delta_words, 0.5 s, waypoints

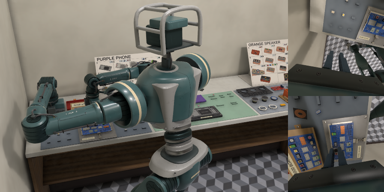R -256 882 1386, 0 100 0, 38 -1 -92, 13. L -404 797 1178, 1 100 -1, 96 0 27, 18. Base. Camera 953, 0 48 88, 100 -1 0

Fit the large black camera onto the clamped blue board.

R left 60 down 28 near 15 cw 6 tipleft 1 close 13 L down 1 tipaway 0 B500500500
